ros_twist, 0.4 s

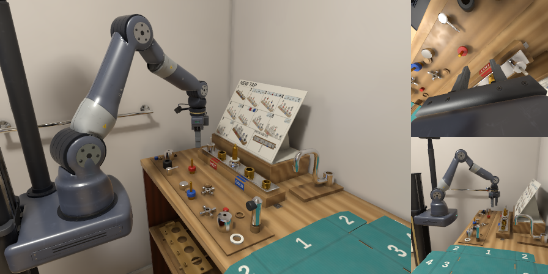R 513 167 127, 0 0 -100, 48 88 0, 48. Base. Camera 51 -730 510, 46 82 -34, 87 -49 -1

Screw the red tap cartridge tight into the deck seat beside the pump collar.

twist: {linear: {x: -0.089, y: -0.058, z: -0.030}, angular: {x: 0.01, y: 0.00, z: 1.26}}
gripper: {position: 0.048}
cmd_vel: {linear: {x: 0.000, y: 0.000}, angular: {z: 0.000}}
